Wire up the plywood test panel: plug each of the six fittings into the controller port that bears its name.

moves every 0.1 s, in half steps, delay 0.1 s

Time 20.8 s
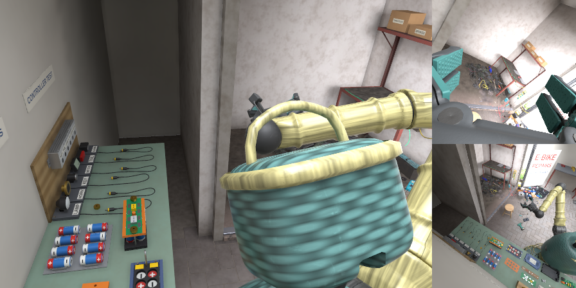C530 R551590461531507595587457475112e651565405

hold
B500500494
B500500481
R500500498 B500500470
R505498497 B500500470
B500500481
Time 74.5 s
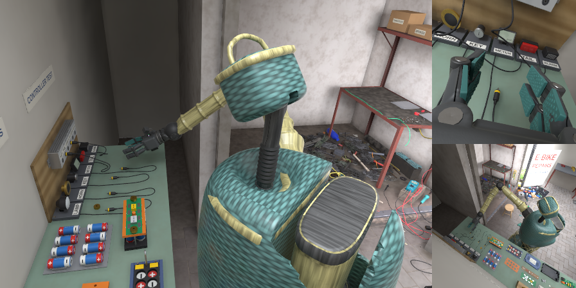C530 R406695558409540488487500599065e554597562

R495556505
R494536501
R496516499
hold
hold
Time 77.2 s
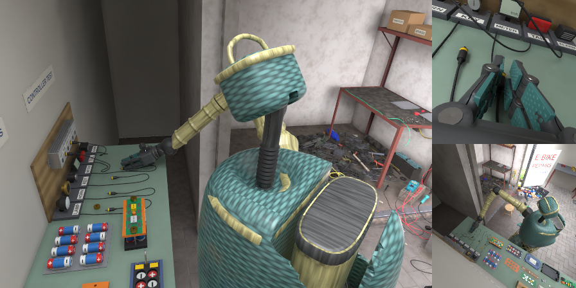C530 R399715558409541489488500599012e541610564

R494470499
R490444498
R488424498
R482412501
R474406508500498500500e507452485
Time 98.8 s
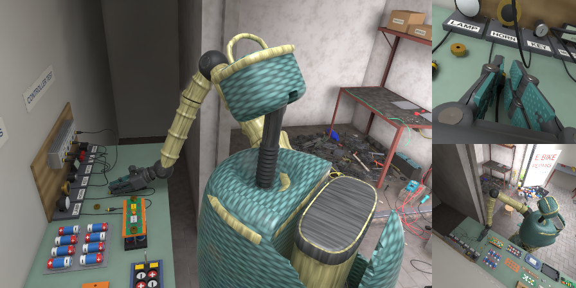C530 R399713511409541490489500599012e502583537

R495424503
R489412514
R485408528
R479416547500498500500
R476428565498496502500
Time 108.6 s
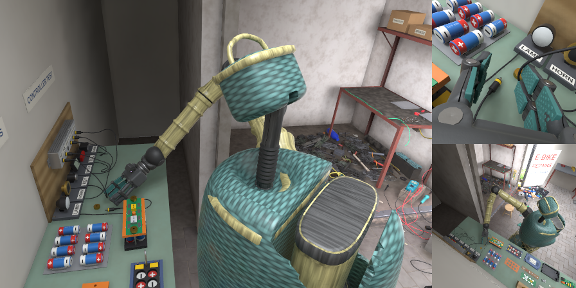C530 R405706489432550446438500578048e524594553

R522486516
R523484518
R520488516
R511494508
R504498501
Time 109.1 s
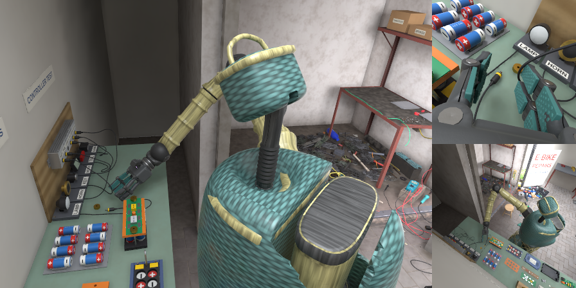C530 R409703493432550446438500578048e528589553

hold
hold
R498502512
R497502530
R496504546
R500504555
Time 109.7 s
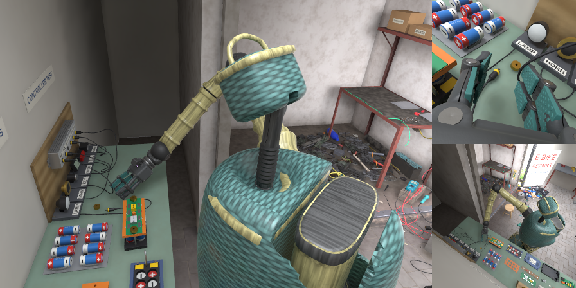C530 R409703496432550446438500578048e528587552

R515504553
R526506547
R529504534
R522502516
R511500506
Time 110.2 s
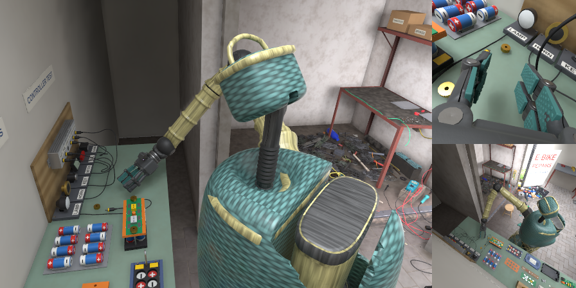C530 R414704509432550446438500578048e530584551

R504500501
hold
hold
hold
hold
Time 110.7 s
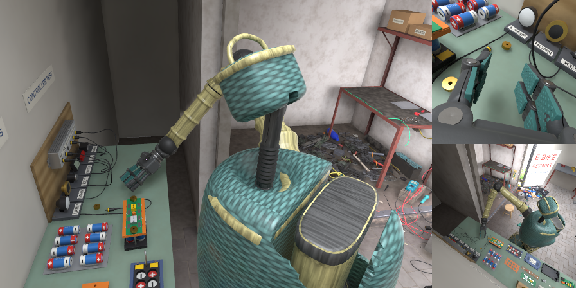C530 R415704510432550446438500578048e532584551

hold
R494502487500500500490
R487504471
R478506453e483516503
R472506438500502500491e481526507
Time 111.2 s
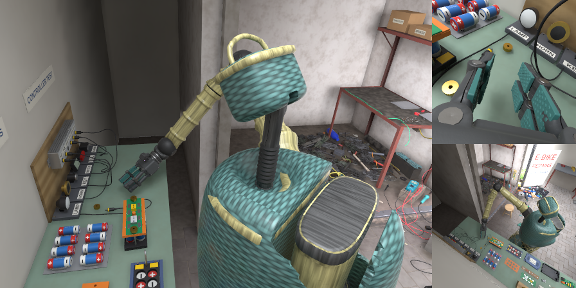C530 R414705507432550446438500578038e531585552

R469510432
R471514436
R471520444
R472524452
R479524468
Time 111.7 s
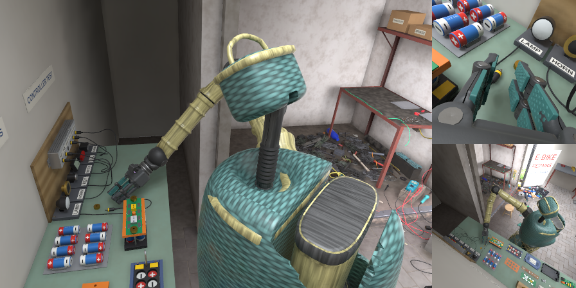C530 R406709490432550447439500579029e525596555

R487520481
R492516490
R493516495
R496510497
hold
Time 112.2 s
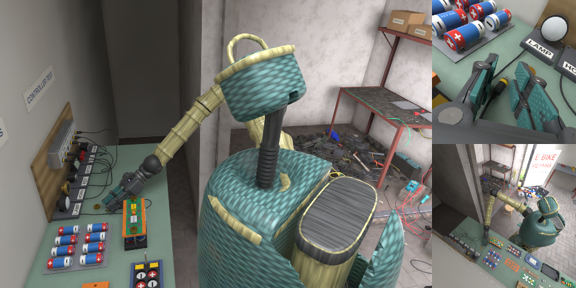C530 R402714485432550447439500579029e522607557

hold
hold
R500502500500500500471
hold
hold
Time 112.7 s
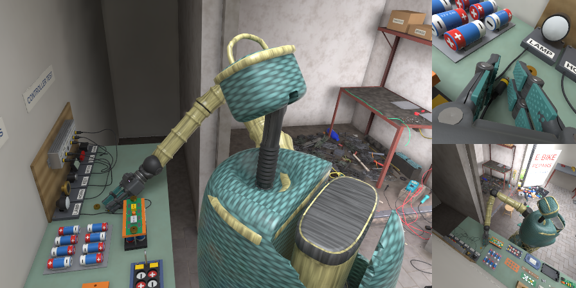C530 R402714485432550446438501579015e522607557

R498502502
hold
hold
hold
R498496510
R499492518
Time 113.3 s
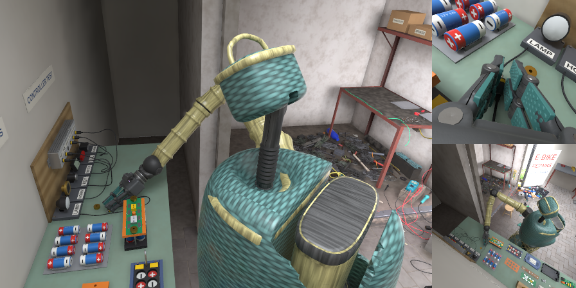C530 R402714485432550446438501579013e522607557

R498494520
R499498516
R497504516
R498506514500500500513
hold
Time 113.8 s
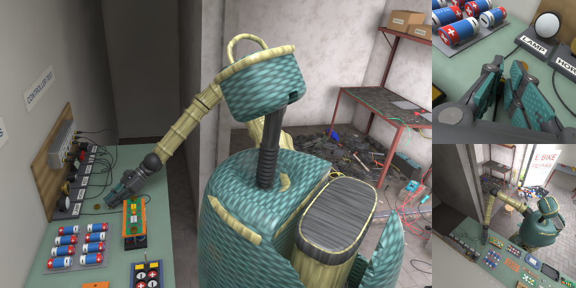C530 R402714490432550446438500579013e520602555

hold
hold
R500500500500502500510
R505496505497502504500
R511492508497500506500
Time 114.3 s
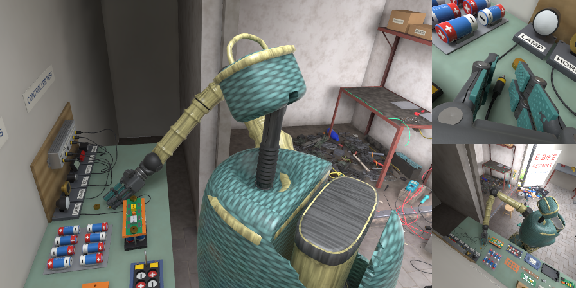C530 R401714490432550447439500579036e521602555

R514488513494498509500
R516486513492498511500
R514490511492500509500
R511492506495500505500
R506496503497500504500
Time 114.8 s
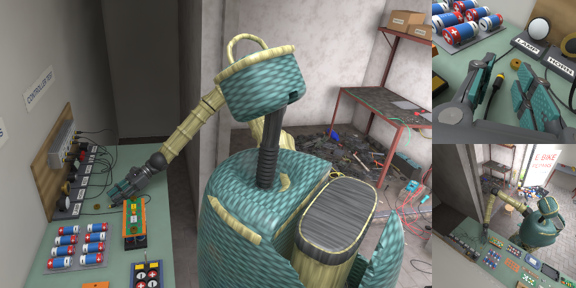C530 R405712493429542444438500579036e528606559

hold
hold
hold
R502498498500504500500
R504494499500510500500
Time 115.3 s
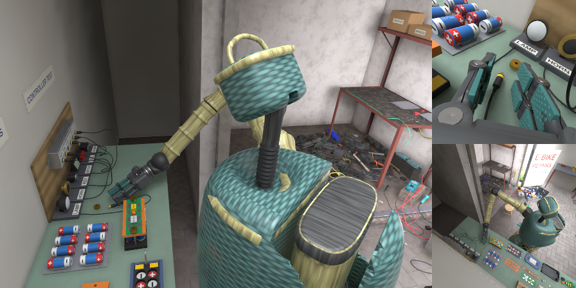C530 R406711494428539443439500579036e530607560

R506490499500514500500
R506488501502514500500e556560526
R509490497500514500489e551556521
R505492495498512500500e528530511
R505496495500510500500e506502501
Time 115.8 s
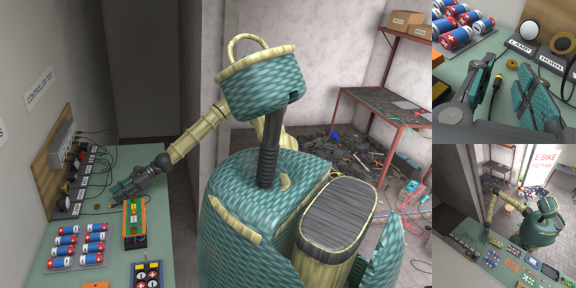C530 R407709494421540453448500586035e543620566

R498502498502510500500e491486496
R493514495
R487522494500504500500
R487524494
R489520494
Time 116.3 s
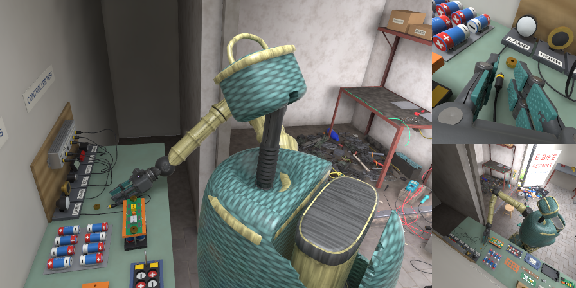C530 R407711493418540458454500589025e539619566

R493516495
R496512497
R496508497
hold
hold
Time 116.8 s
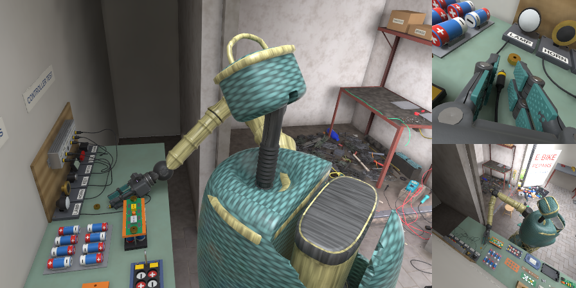C530 R405715492418540458455500589025e535621565

R502500500
R502500500500500500475
hold
hold
hold
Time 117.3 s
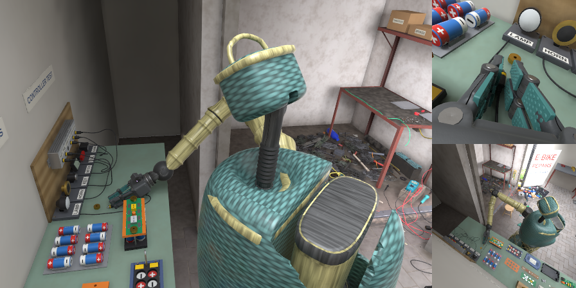C530 R405715492418540458455500589013e535621565

hold
hold
R502484500
R504466501
R506444501
R506424499
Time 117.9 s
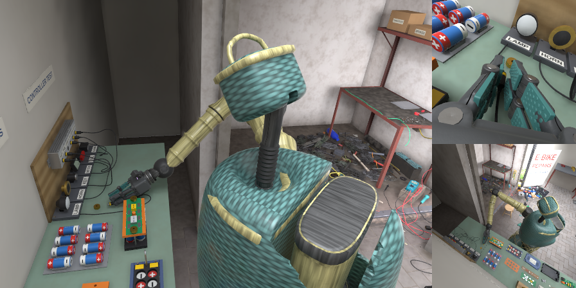C530 R405710492418540459455500589012e536618565

R508408499e534438490
R508400501e543436489
R507396505e550444491
R504400513500502500500e552454493
R495412530500504500500e546466494
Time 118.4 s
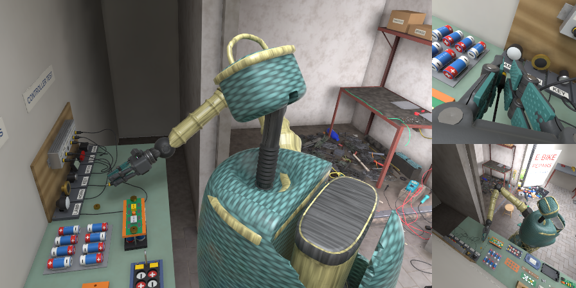C530 R408684493418540459455500589012e547601562

R481426549500508500500e537480496
R467450569500512500500
R461470584500514500500
R455484592500516500500
R453492593500516502500
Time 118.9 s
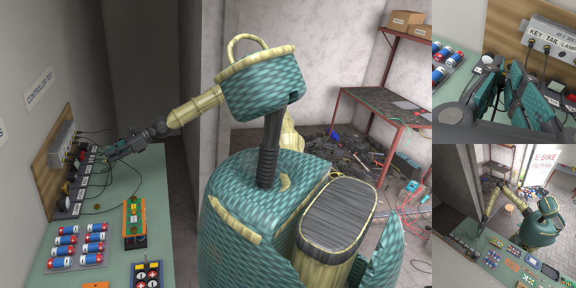C530 R400669511415541467464500593012e555597562

R449496591502516502500
R446498588502516500500
R432504573500516500500
R421508555500514500500
R420516526502508500500
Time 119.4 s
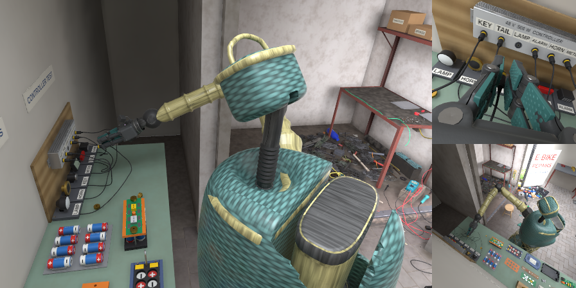C530 R384669534411540479477501597012e548602562

R426514505502504500500
R446512495
R465508492
R483506495
R493502495
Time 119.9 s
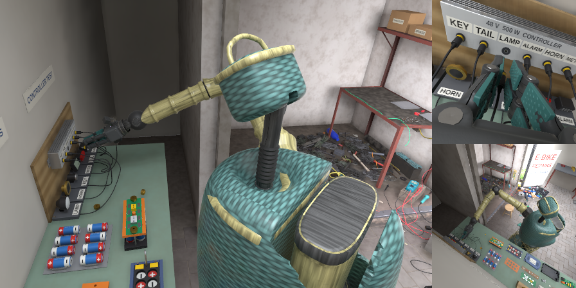C530 R370672536410540482480500598012e532603560

hold
hold
hold
R502498500
hold
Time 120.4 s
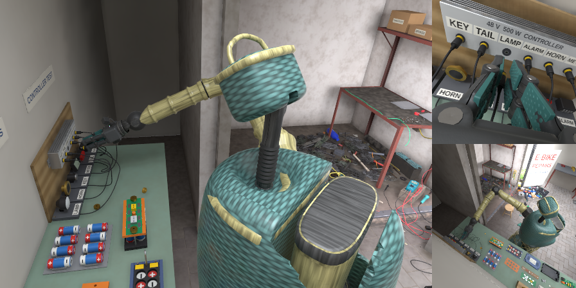C530 R369672535410540482480500598012e531603559

hold
hold
hold
R488500498
R476500496
R465500494
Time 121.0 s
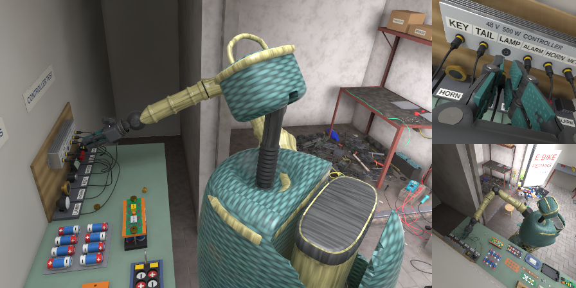C530 R368672535410540482480500598012e530603559

R459496491500502502500
R463498489
R468498494
R478498496
R484498497
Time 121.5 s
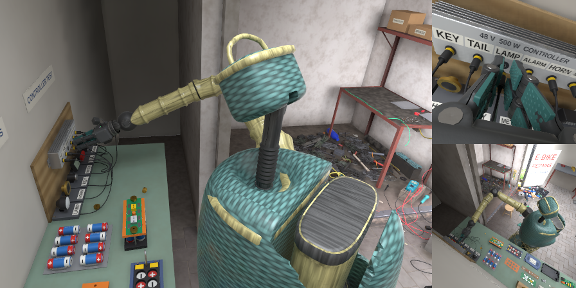C530 R359672533410540482481500598012e522604557

R489498496
R487500494
hold
hold
hold
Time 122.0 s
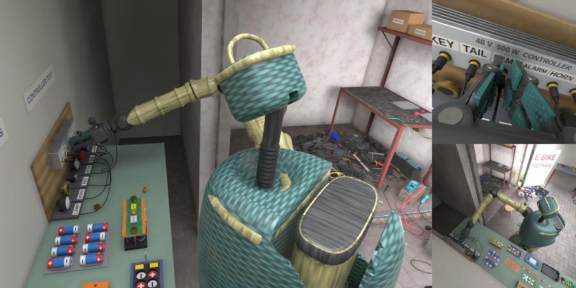C530 R356672533410540483481500598012e519604555

R491500496
R485500495
R481500495
R479500494
R479500494
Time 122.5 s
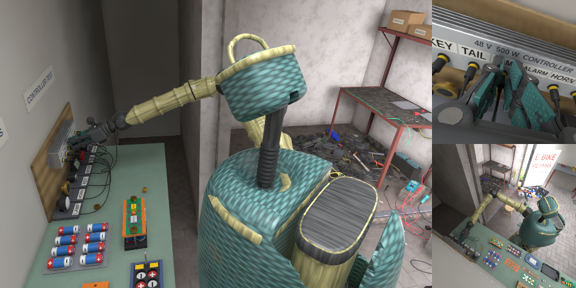C530 R354672532410541482481500598012e517605555

R475498493
R475498493
hold
R477498494
hold
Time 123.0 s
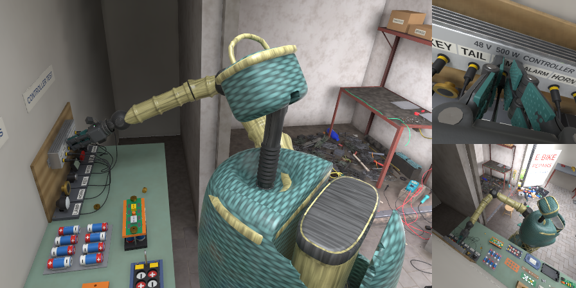C530 R354672532411542482481501598012e516605555

hold
R485498495
R492498497
R498498498
R506498501
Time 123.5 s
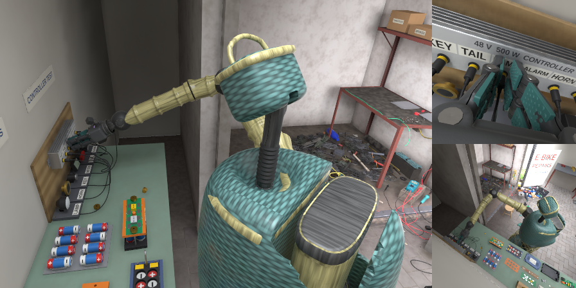C530 R354672532410541482481500598012e517604555

hold
R504498499
hold
R506498501
R504498499
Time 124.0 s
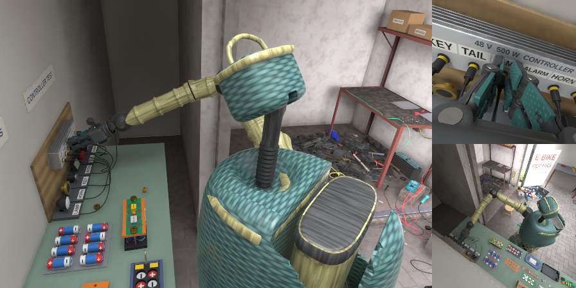C530 R354672532410540482481500598012e517605555

hold
R502498500500498500520
R502498500
R502498500500500500500
hold
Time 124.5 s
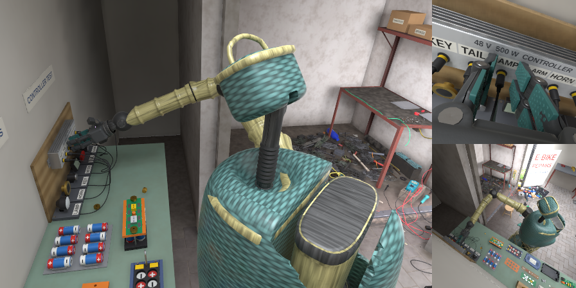C530 R355671533410539482480500598033e518607556

R501498496
R512494500
R530488505
R552482507500500498500
R570478508501502494513
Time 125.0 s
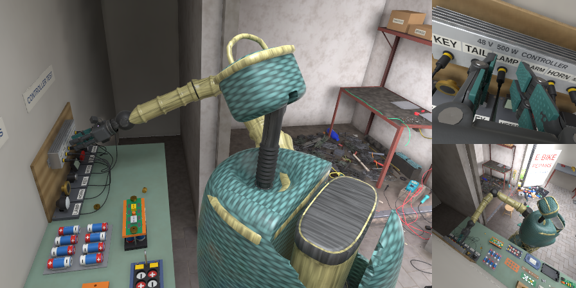C530 R359670533410540482480500598033e521604556

R582484508502504488500
R587492503502506480500
R591498504502508476500
R595500503503510472500
R594508496503512470519e518382430
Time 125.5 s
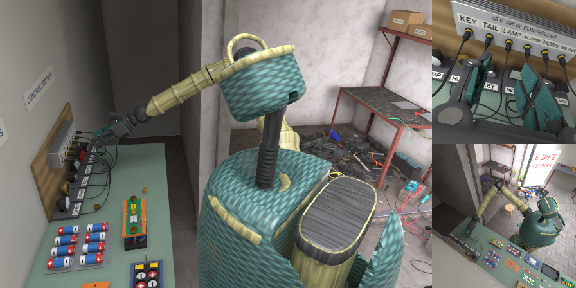C530 R382667535416553488486501599046e535582551

R587514491502512466500e502386419
R578522483500514464500e486402416
R569530478500514464500
R559532476500514465500
R550536472498516465500e458448430
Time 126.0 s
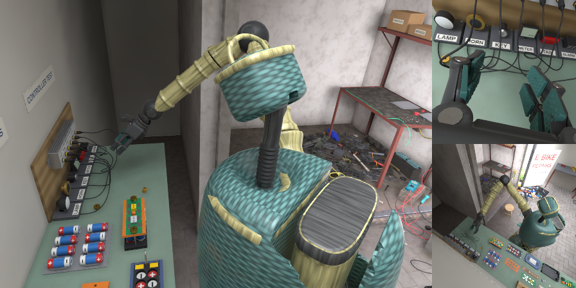C530 R404673532434575497498502600065e536555531

R546538470498516463500e454462437
R544538469498516465500e453470443
R544538469498516465500e451476447
R542538467498514465500e456488462
R540542470498514465500e459502479
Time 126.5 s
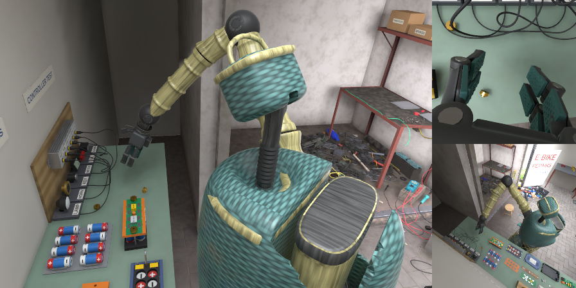C530 R417683524461592503514503599065e524545515

R535548476496514467500e453512488
R525554482494512466500e444522494
R517560487494512466500e440538508
R510560492493510468500e450554530
R509556497493510472500e459558537
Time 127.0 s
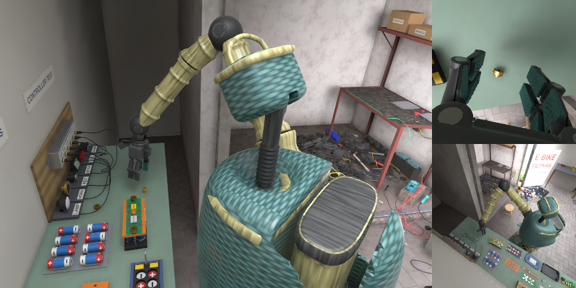C530 R424698518491600502527500596065e511549512

R504546501494508479500
R502532498497504485500
R499516496497502491500
R500506498
hold
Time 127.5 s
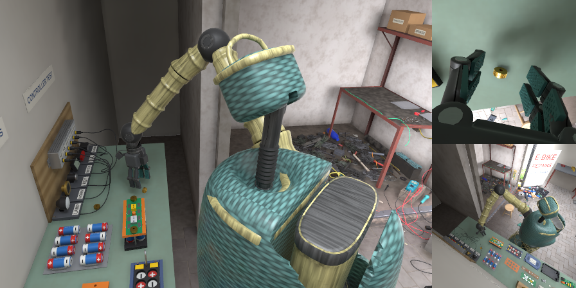C530 R425707518507600498532500595065e502560518

hold
hold
R498510498500498500474
R499522496
R497528495
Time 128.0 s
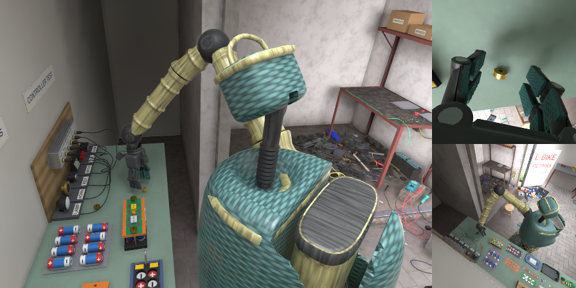C530 R425709518507600498531500595057e502561519

R497526495502500500500
R501524496
R500522498
R500520500
R500516500
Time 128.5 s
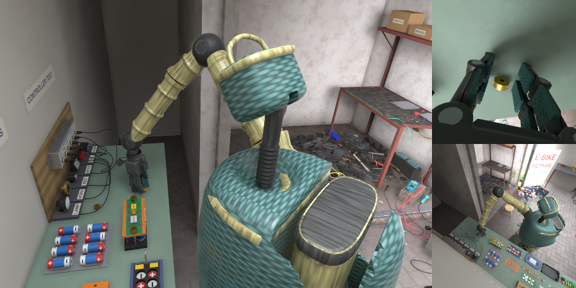C530 R425716517507600498531500595039e497565519

R500508500
hold
R500500500500500500481
Re499496496
hold
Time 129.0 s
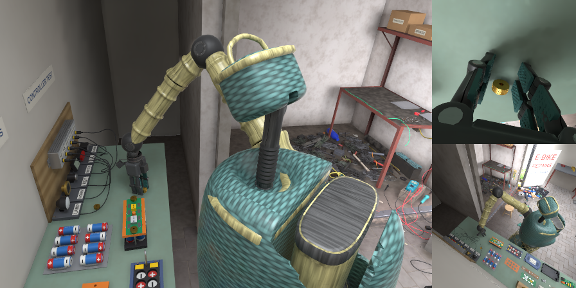C530 R425717517507600498531500595031e496566519

R500498498
hold
R500498500500500500494
hold
hold
hold
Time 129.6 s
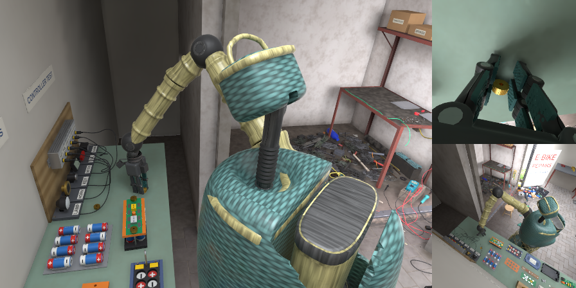C530 R425717517507600498531500595023e496566519

R500484500500498502500
R500470498
R501466494501496506500
R501472492502494511500
R500480490503490517500
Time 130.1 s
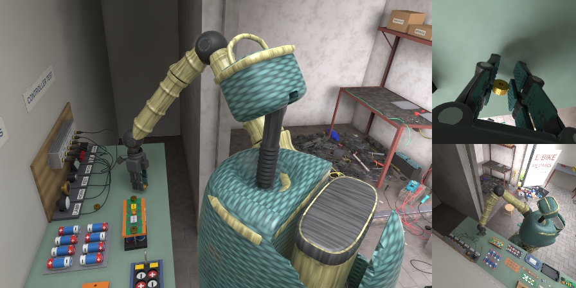C530 R425712517503600499528500596023e499562518

R502488486502486523500
R501488484503484529500e528470491
R501486484503482531500e525468484
R501484482503482529500e522468478
R503486480503482529500e513470472
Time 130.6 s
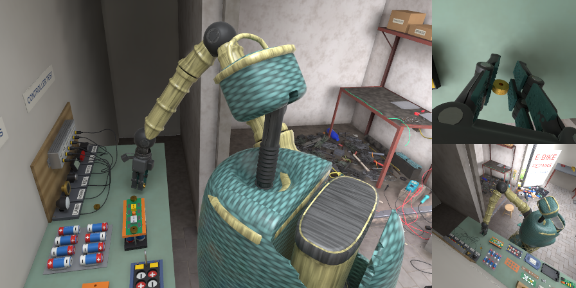C530 R425708513479598500514503599023e507554516

R501486482505482531500e503468462
R501488482505482531500
R502492480503482531500
R502494480501482531500e472484450
R503498482498484532500
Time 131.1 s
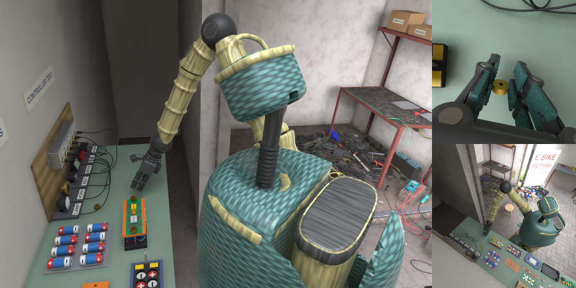C530 R426705508451587497496501600023e505546503

R502504486496486532500
R503508484494486533500
R503508482494488533500
R503508484494488533500
R503510484492488533500
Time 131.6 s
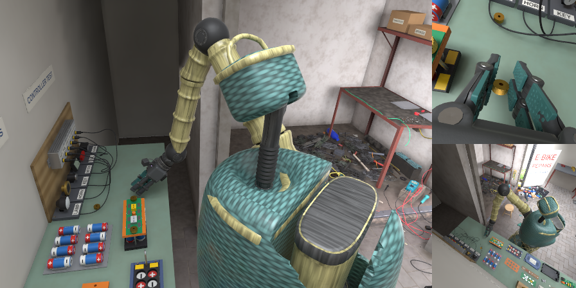C530 R426706503428568486482502598023e499550503

R503510482492486533500
R503510484492486533500
R504508487495488530500
R504506487495490526500
R502506488497492520500
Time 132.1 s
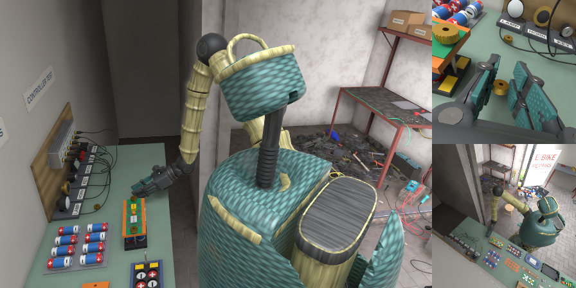C530 R427709499414543473470501595023e500565522

R501508492496496513500
R502514490496498509500
R502518490499498508500
R504522491499498506500
R503520492499500504500e486528510
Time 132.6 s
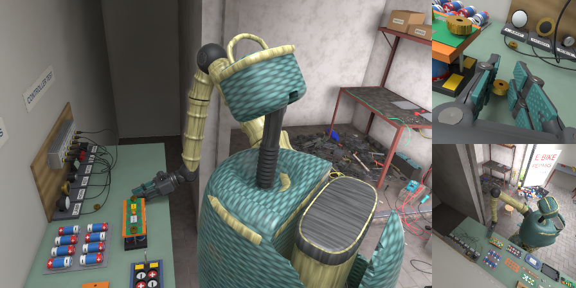C530 R428712496411532469467500594023e500575531

R501512496500500502500
R498502498
hold
hold
R500502500
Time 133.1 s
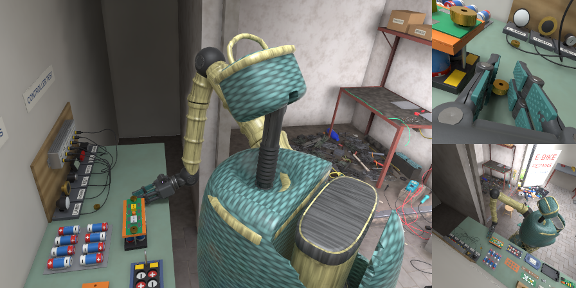C530 R428714496410531468467500594023e498579532

R500504500
hold
R500500498500500500510
hold
hold
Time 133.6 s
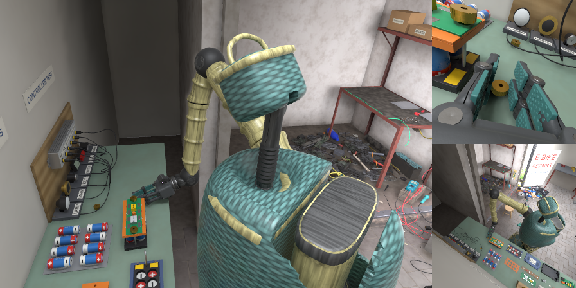C530 R428715495410531468467500594032e498580532

R500500500
R500498500
R504486501
R508470503
R513452508500502498500
R518436515501504494526e542426471
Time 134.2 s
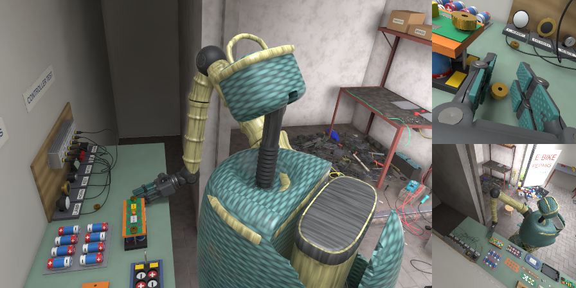C530 R429712496410531468467500594034e501577532

R520426526504506489500e551404452
R518422534505508483500e558394437
R517422540506510479500e564392426
R519426542506510477500e565400420
R515432539506510479500
